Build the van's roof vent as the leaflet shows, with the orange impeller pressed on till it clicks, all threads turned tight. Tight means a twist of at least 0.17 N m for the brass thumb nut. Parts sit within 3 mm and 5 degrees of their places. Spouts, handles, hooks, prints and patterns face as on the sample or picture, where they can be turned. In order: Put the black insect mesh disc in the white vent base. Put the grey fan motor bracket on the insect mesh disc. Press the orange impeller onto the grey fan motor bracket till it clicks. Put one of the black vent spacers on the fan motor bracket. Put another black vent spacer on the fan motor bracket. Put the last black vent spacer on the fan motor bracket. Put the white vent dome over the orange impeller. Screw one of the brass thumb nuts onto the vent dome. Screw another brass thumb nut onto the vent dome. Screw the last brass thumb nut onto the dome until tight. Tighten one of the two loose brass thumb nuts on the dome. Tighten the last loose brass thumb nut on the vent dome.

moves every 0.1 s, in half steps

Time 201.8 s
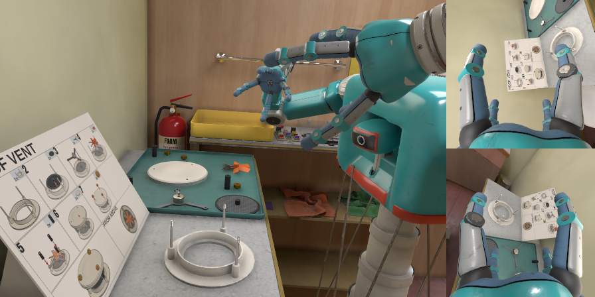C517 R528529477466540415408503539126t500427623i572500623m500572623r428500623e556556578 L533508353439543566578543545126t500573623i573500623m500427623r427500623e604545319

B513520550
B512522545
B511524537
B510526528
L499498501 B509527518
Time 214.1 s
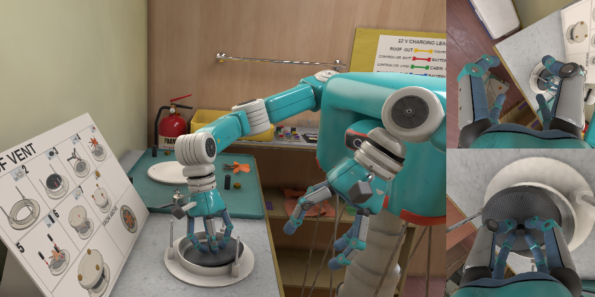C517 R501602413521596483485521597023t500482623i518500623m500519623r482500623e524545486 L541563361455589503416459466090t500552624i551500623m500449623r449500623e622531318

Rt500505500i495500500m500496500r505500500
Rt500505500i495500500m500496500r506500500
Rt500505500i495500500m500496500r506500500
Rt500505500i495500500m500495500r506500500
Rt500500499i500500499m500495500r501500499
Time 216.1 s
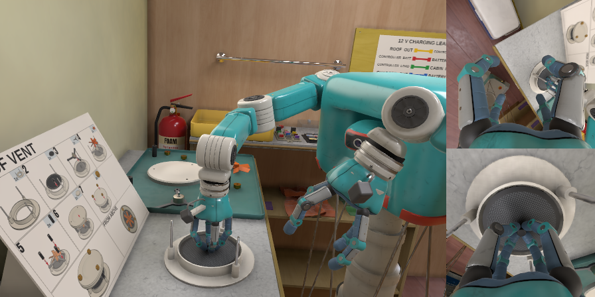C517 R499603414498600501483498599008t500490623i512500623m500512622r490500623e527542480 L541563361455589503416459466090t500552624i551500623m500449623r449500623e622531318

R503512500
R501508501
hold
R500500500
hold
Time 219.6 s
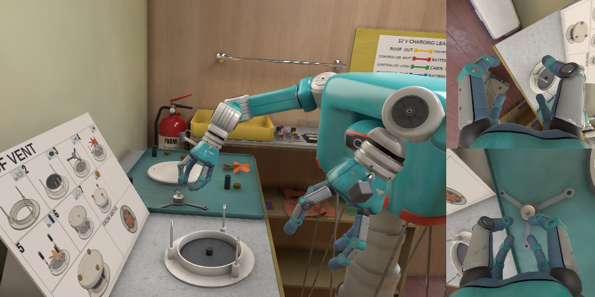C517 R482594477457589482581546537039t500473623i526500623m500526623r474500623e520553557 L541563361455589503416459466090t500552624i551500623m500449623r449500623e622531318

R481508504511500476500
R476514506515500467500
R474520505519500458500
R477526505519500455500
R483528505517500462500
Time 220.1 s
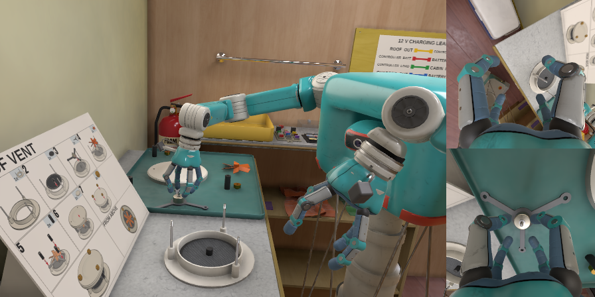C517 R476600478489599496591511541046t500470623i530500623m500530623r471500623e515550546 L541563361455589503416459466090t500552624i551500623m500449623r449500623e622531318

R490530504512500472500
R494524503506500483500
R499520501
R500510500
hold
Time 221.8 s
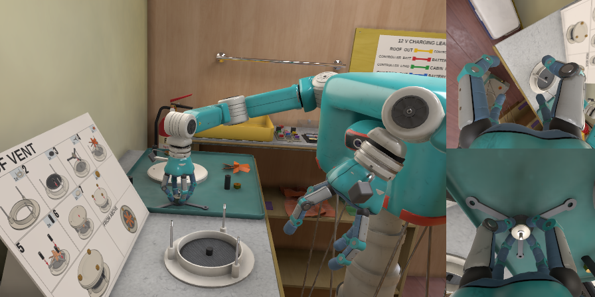C517 R475605479500600500591500542028t500480624i521500624m500522624r479500624e514551540 L541563361455589503416459466090t500552624i551500623m500449623r449500623e622531318

R501490501t500507497i490500495m500489495r510500495
R501480501t500513493i481500490m500481490r518500490
R502460496500498500500t500516491i477500487m500477487r523500487
R505442490500496500500t500516492r522500488
R511428471501484501500i478500488m500478488
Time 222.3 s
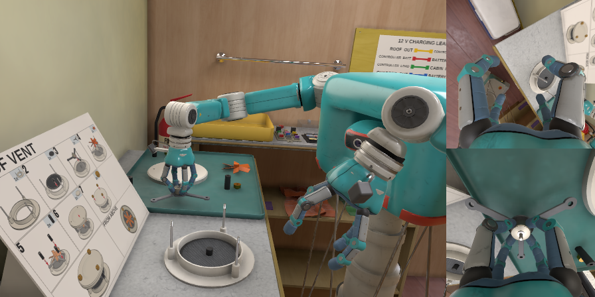C517 R476596477500600501589500545025t500481622i520500622m500520623r481500622e513548539 L541563361455589503416459466090t500552624i551500623m500449623r449500623e622531318

R520422448500468500500t500515493
R533426421500442500500
R539436404501422499500
R542450393501412499500
R544462386499410499500e505478397
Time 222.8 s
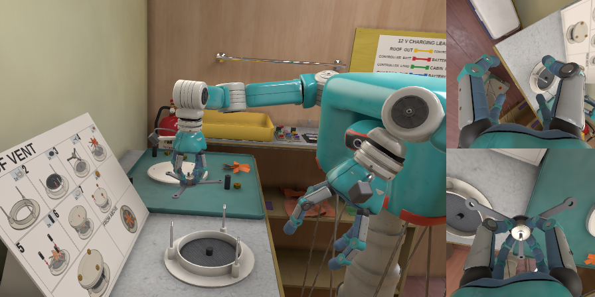C517 R484580453500600501546499589025t500481623i520500622m500520623r481500622e510538522 L541563361455589503416459466090t500552624i551500623m500449623r449500623e622531318

R546472384499408499500
R547482383499408499500
R549492382499412499500
R546500384499418499500
R539506401499438501500
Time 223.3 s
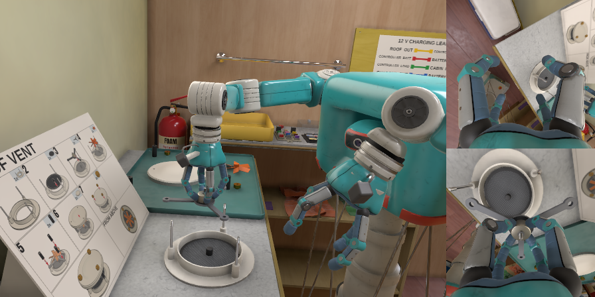C517 R496578422501600502469499595025t500481623i520500622m500520623r481500622e518532492 L541563361455589503416459466090t500552624i551500623m500449623r449500623e622531318

R533508423499460501500
R519506458500482500500
hold
hold
hold
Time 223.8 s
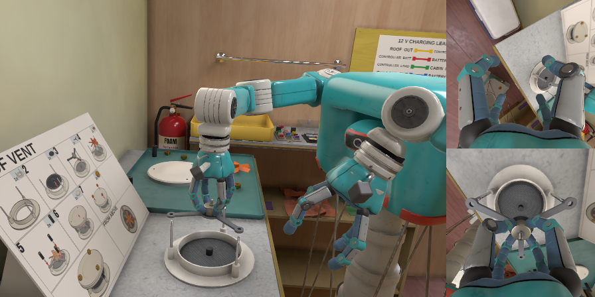C517 R499579414500600502458499591025t500481623i520500622m500520623r481500622e525530481 L541563361455589503416459466090t500552624i551500623m500449623r449500623e622531318

R503498500
R501502499500502500500
R501506499501504501500
R503510500503504500500
R504514499
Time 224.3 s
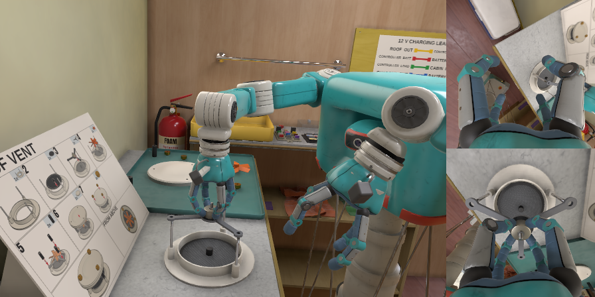C517 R499581414501600503460498592025t500481623i520500622m500520623r481500622e526531480 L541563361455589503416459466090t500552624i551500623m500449623r449500623e622531318

R503516500500502500500
R501516501
R501514501
R503512500
R501510501
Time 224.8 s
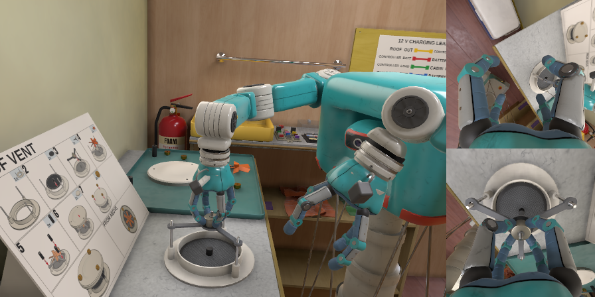C517 R499586414500600503461498592025t500481623i520500622m500520623r481500622e526533480 L541563361455589503416459466090t500552624i551500623m500449623r449500623e622531318

hold
hold
R501496499
hold
hold
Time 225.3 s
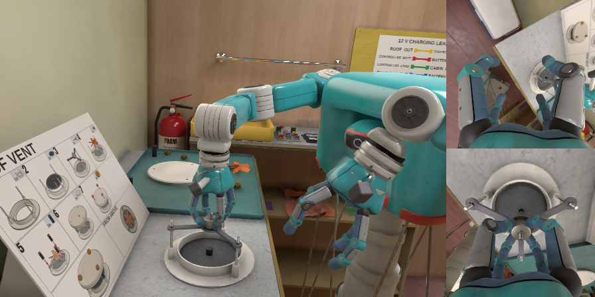C517 R499587414500600503460498592025t500481623i520500622m500520623r481500622e526534480 L541563361455589503416459466090t500552624i551500623m500449623r449500623e622531318

R501496501
hold
R500496500
hold
R501496499
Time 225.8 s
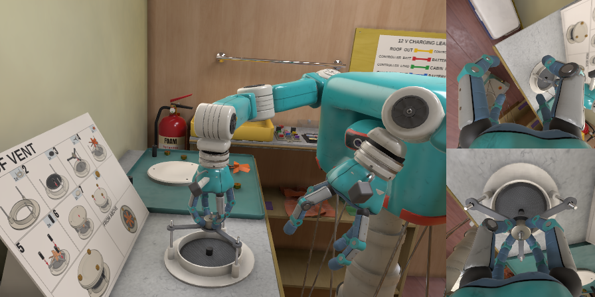C517 R499587414500600503460498592025t500481623i520500622m500520623r481500622e526534480 L541563361455589503416459466090t500552624i551500623m500449623r449500623e622531318

hold
R503498500
R504498502
hold
R500496503
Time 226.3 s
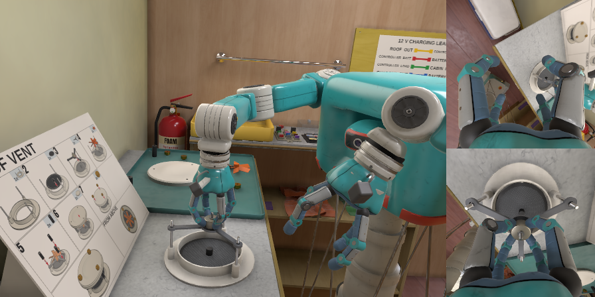C517 R500587414500600503461498592025t500481623i520500622m500520623r481500622e526534480 L541563361455589503416459466090t500552624i551500623m500449623r449500623e622531318

hold
hold
hold
R501496499
hold
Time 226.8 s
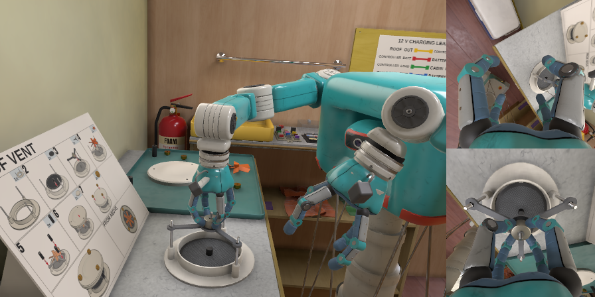C517 R499586414500600503460498592025t500481623i520500622m500520623r481500622e526534480 L541563361455589503416459466090t500552624i551500623m500449623r449500623e622531318

hold
hold
R501498501
hold
R499498501t500516492i479500489m500478489r521500489
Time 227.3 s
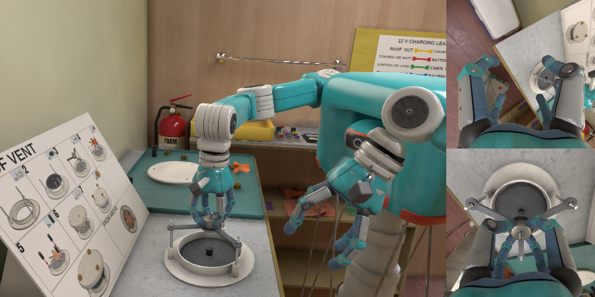C517 R499587414500600503460498592025t500481623i520500622m500520623r481500622e526534480 L541563361455589503416459466090t500552624i551500623m500449623r449500623e622531318

hold
hold
R499496499
R501496499
R504496499
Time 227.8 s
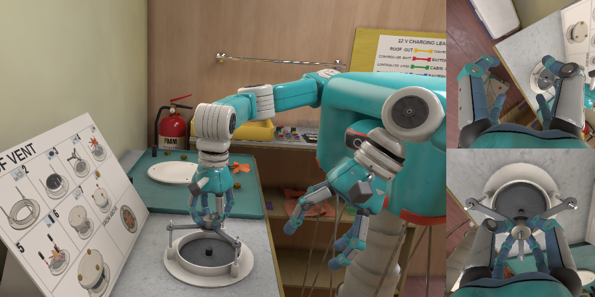C517 R499586414500600503460498592025t500481623i520500622m500520623r481500622e527534479 L541563361455589503416459466090t500552624i551500623m500449623r449500623e622531318

R506498500
R506498500
R504498502
R506496503
R504496504
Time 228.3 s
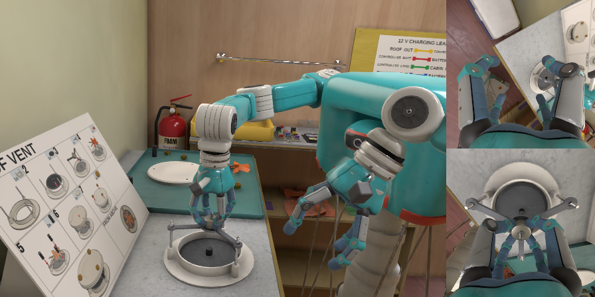C517 R500587414500600503460498592025t500481623i520500622m500520623r481500622e526534480 L541563361455589503416459466090t500552624i551500623m500449623r449500623e622531318

R501496504
R497496503
hold
hold
R500496500
R501496499
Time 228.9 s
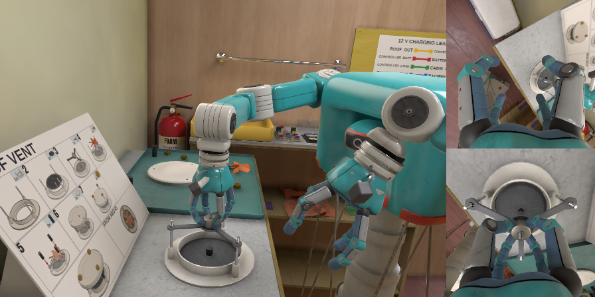C517 R499587414500600503460498592025t500481623i520500622m500520623r481500622e526534480 L541563361455589503416459466090t500552624i551500623m500449623r449500623e622531318

hold
hold
R503498500
hold
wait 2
R499496501
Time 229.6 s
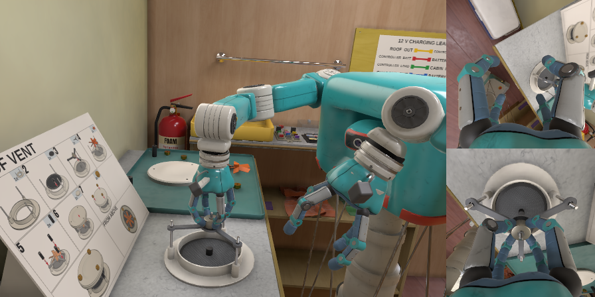C517 R499587414500600503461498592025t500481623i520500622m500520623r481500622e526534480 L541563361455589503416459466090t500552624i551500623m500449623r449500623e622531318

hold
R499496501
hold
R497498500
R499498499
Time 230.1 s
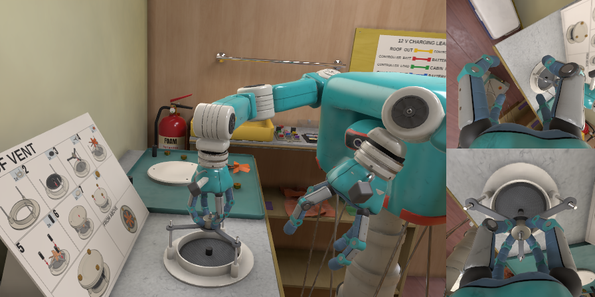C517 R499587414500600503461498592025t500481623i520500622m500520623r481500622e526534480 L541563361455589503416459466090t500552624i551500623m500449623r449500623e622531318

R503498497
hold
R506496497
R507496499
hold
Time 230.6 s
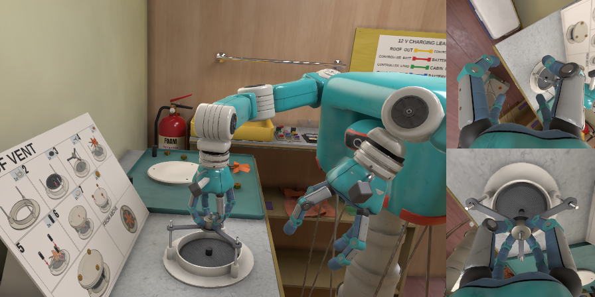C517 R499587413500600503460498592025t500481623i520500622m500520623r481500622e527534479 L541563361455589503416459466090t500552624i551500623m500449623r449500623e622531318

R507498502
R506498503
R504496504
R503496506
R500496506
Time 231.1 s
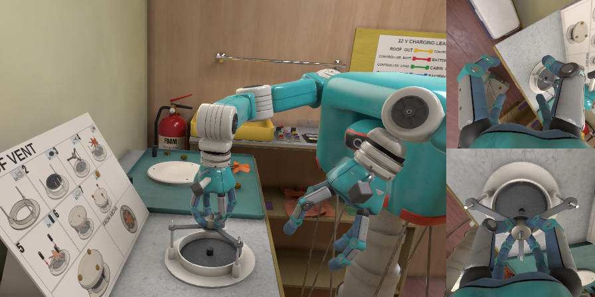C517 R500587414500600503460498592025t500481623i520500622m500520623r481500622e526534480 L541563361455589504416459466090t500552624i551500623m500449623r449500623e622531318

R497496506
hold
R497496503
hold
R497496500
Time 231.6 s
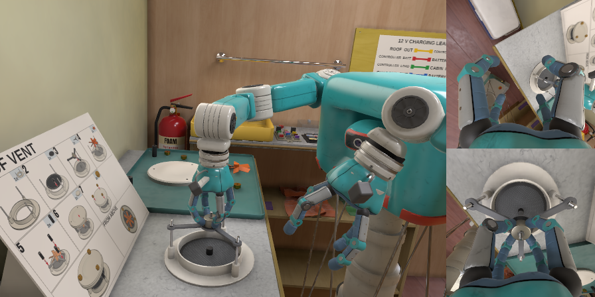C517 R499587415500600503461498592025t500481623i520500622m500520623r481500622e525534481 L541563361455589503416459466090t500552624i551500623m500449623r449500623e622531318

R499498499
R500498497
R503496497
R504496499
hold
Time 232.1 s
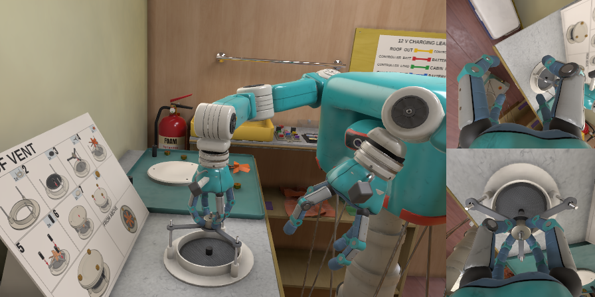C517 R499587414500600503461498592025t500481623i520500622m500520623r481500622e526534480 L541563361455589503416459466090t500552624i551500623m500449623r449500623e622531318

R503498500
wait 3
R501498501
R501502501499500501500
R501510501496500501500
R500518503496500501500
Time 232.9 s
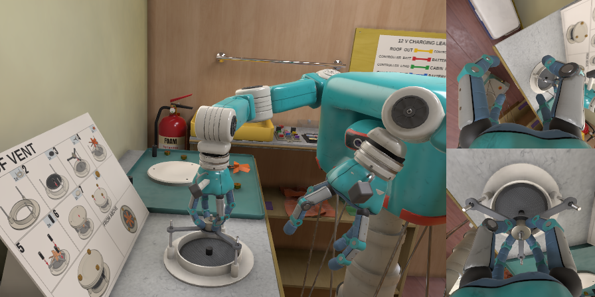C517 R499589414500600501460499592025t500481623i520500622m500520623r481500622e525535481 L541563361455589503416459466090t500552624i551500623m500449623r449500623e622531318

R500526503
R501530501499500501500
R503530500
R503528500
R501520501
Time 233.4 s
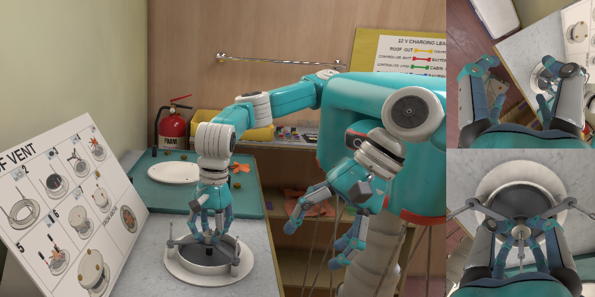C517 R499597414499600500460500592025t500481623i520500622m500520623r481500622e526539482 L541563361455589503416459466090t500552624i551500623m500449623r449500623e622531318

R501510501
R501504501
hold
hold
R501498501500504500500t500509496i489500496m500488495r511500496
Rt500500501i499500500m500499500r501500500
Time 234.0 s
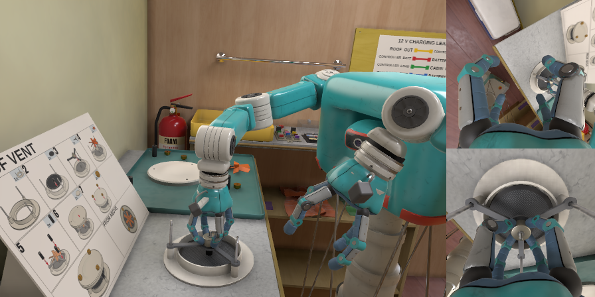C517 R499598414499600500461500592026t500481623i520500623m500520623r481500623e526540482 L541563361455589503416459466090t500552624i551500623m500449623r449500623e622531318

Rt500498500i501500500m500501500r499500500
R500496500500498500500t500497500i502500500m500503500r498500500
R500482500500496500500t500497499i503500499m500503499r497500499
R501464501t500494500i506500500m500506500r494500500
R504442513i505500500m500505500e482484519
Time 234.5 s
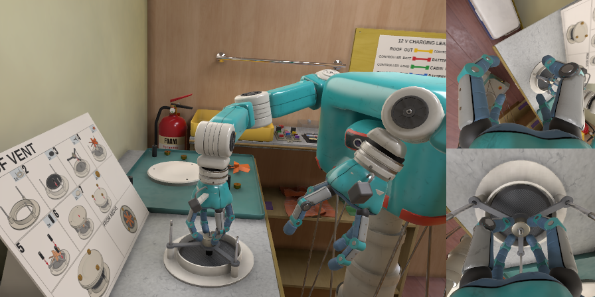C517 R499595415499600500460500592035t500476623i524500623m500524623r477500623e525538482 L541563361455589504416459466090t500552624i551500623m500449623r449500623e622531318

R506428527
R509438560500506500500
R515456590501514501500
R520476613501526501500
R524486620500536500500
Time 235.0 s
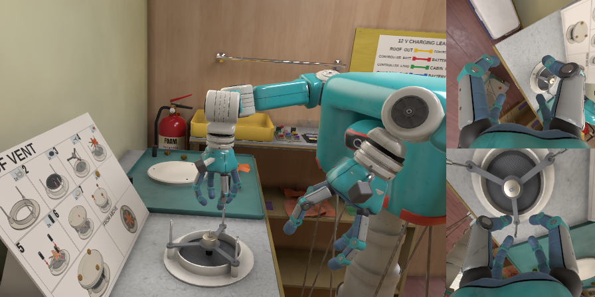C517 R502582432498600500470499595042t500473623i527500623m500528623r473500623e514537503 L541563361455589504416459466090t500552624i551500623m500449623r449500623e622531318

R522494624500542500500e474510628
R523498625500546500500e484498627
R523500625501548499500
R523502625501548499500
R523502625500546500500
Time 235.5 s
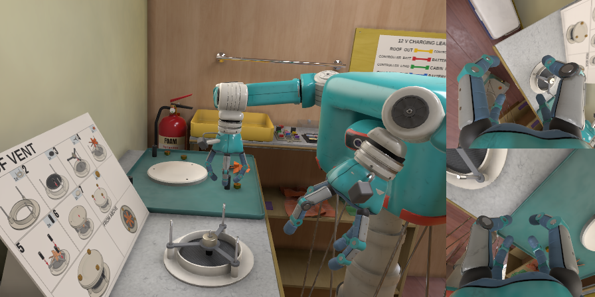C517 R508582466498600500511500599042t500473623i527500623m500528623r473500623e511538537 L541563361455589504416459466090t500552624i551500623m500449623r449500623e622531318

R525504624500546500500
R525504624500546500500
R524506623499546499500
R522506624499546499500
R522506624501546499500
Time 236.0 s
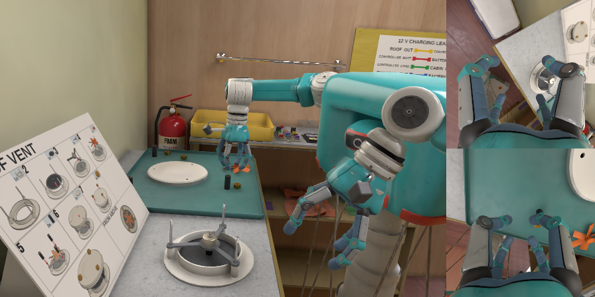C517 R514584499498600500552501586042t500473623i527500623m500528623r473500623e523536571 L541563361455589504416459466090t500552624i551500623m500449623r449500623e622531318

R524508623501546499500
R524510623500546500500
R522510624500546500500
R522512624500546500500
R522514621500540500500
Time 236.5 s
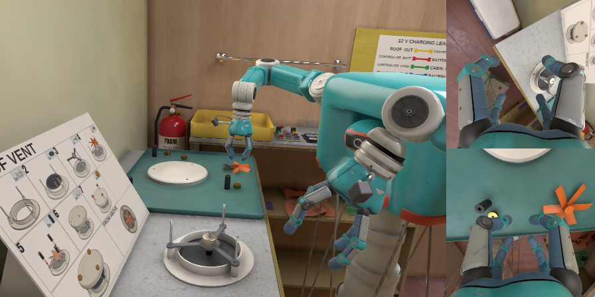C517 R520587532498600500583501556042t500473623i527500623m500528623r473500623e550518596 L541563361455589504416459466090t500552624i551500623m500449623r449500623e622531318

R522516618501532499500
R519514605501520499500
R514510583500510500500
R508506547
hold
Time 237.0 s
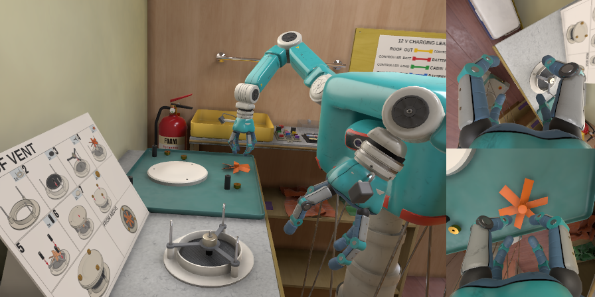C517 R524591556498600501591501541042t500473623i527500623m500528623r473500623e568496596 L541563361455589503416459466090t500552624i551500623m500449623r449500623e622531318

hold
hold
hold
R497502503t500504500i496500500m500496500r504500500
R493512504t500505500
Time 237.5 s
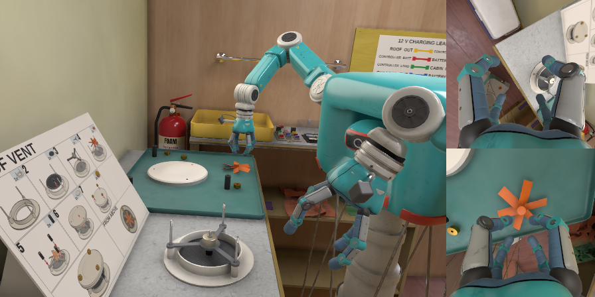C517 R524592556498600501591501541038t500474623i526500623m500526623r474500623e568496596 L541563361455589503416459466090t500552624i551500623m500449623r449500623e622531318

R488524505i496500500m500496500r504500500
R487534507t500504498i494500498m500494498r506500498
R488538508500502500500t500501500i499500500m500498500r501500500
R491536505
R497528503t500499501i501500501
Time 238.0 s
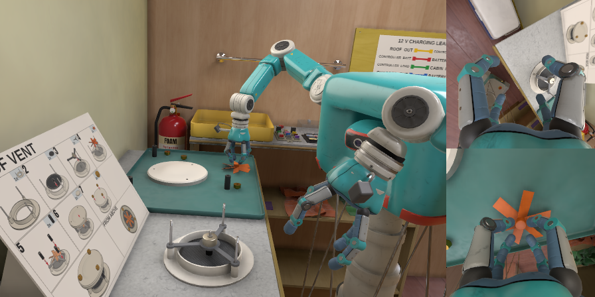C517 R521601558499600501591501541031t500478623i522500623m500522623r478500623e563504598 L541563361455589503416459466090t500552624i551500623m500449623r449500623e622531318

R500520500
hold
hold
hold
R500498500500496500500t500505500i495500500m500496500r505500500
R499498501500494500500
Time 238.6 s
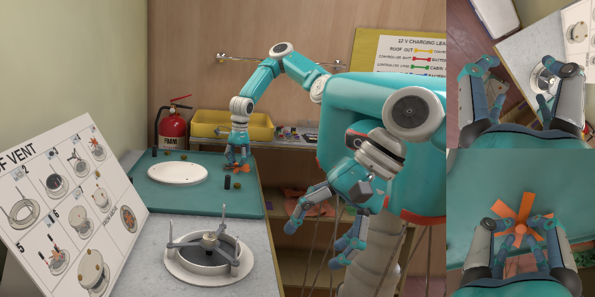C517 R521603558499600501591501542030t500479623i522500623m500522623r478500623e562506599 L541563361455589503416459466090t500552624i551500623m500449623r449500623e622531318

Rt500505500i495500500m500495500r505500500
Rt500505500i495500500m500495500r505500500
Rt500505500i495500500m500495500r505500500
Rt500505500i495500500m500495500r505500500
Ri495500500m500497500r505500500
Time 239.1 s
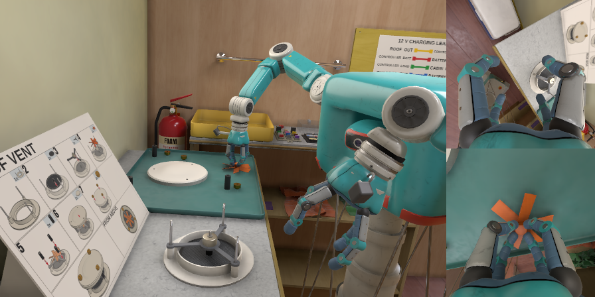C517 R520603558499600501590501543017t500486624i515500624m500516624r485500624e562507599 L541563361455589503416459466090t500552624i551500623m500449623r449500623e622531318

R503492500t500504498i495500497m500495497r505500497
R501484499t500509494i486500492m500486492r513500492
R495466494t500515491i479500487m500479487r521500487
R488452487t500515491i479500487m500478487r521500487
R472444466500496500500t500509495i486500492m500486493r513500493
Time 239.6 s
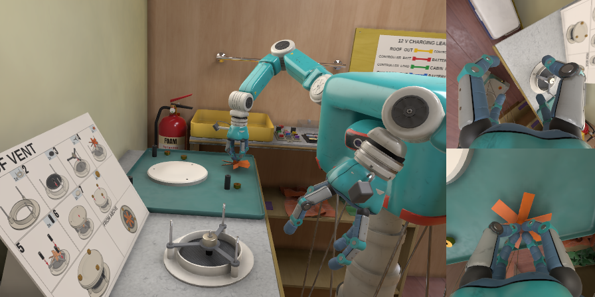C517 R519597556499600501590501543007t500491621i512500622m500512621r489500622e563503598 L541563361455589503416459466090t500552624i551500623m500449623r449500623e622531318

R454444444500492500500t500507496i486500492m500487493r514500492
R448450423500484500500t500508495i485500491m500486492r515500491
R448456406500478500500t500509495i484500490m500484491r516500491
R455460395500472500500t500510494i482500489m500483490r517500489e407584461
R462466391500468500500i481500488m500482489r518500489
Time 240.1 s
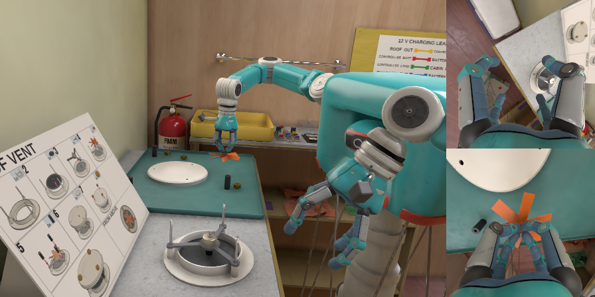C517 R508586538499600500584501555007t500491621i512500622m500512622r489500622e547521594 L541563361455589503416459466090t500552624i551500623m500449623r449500623e622531318

R468470386500466500500t500511493r519500488
R473476383500466500500
R479480383500466500500
R482480383500466500500
R485482381499466501500 L503498500
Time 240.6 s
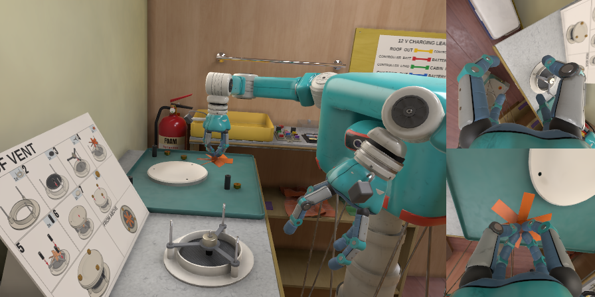C517 R499579504500600501560500580007t500491621i512500622m500512622r489500622e523534571 L541563361455589503416459466090t500552624i551500623m500449623r449500623e622531318

R489484379499466501500
R491488378500466500500
R493490378500466500500e462490388
R496492378500466500500e471476386
R498492380499466501500
